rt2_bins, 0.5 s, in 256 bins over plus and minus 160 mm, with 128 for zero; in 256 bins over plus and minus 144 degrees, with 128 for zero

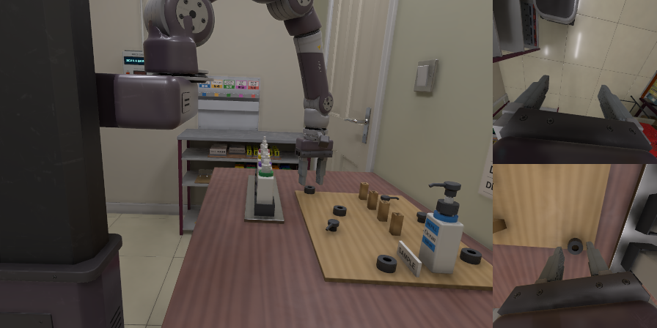R 296 -520 47, 0 0 -100, -21 98 0, 44. L 442 245 273, 0 0 -100, 0 100 0, 94. Base. Camera -554 -312 310, 97 -2 -25, -1 -100 4

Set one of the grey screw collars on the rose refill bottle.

0 128 128 110 128 128 128 135 128 128 128 128 128 128 0 128 128 128
